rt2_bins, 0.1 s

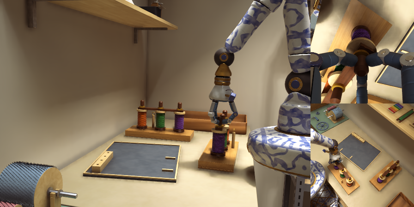R 338 -12 946, 2 0 -100, 100 -1 2, 15, tips 0 -16 131, 13 7 132, -13 7 132. Base. Camera 257 1192 1189, 27 -95 -14, -96 -27 2

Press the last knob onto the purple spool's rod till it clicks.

0 128 128 126 128 128 128 254 128 128 128 128 128 128 128 128 128 128 128 128
